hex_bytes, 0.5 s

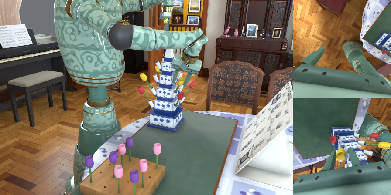R 145 302 1024, -19 90 40, -96 -25 10, 39. L 126 146 1588, 0 100 0, -15 0 -99, 110. Base. Camera 568, 0 34 94, 100 -1 0

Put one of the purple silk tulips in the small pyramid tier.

8307FF6E9800800800A53800800800800800800000800800800
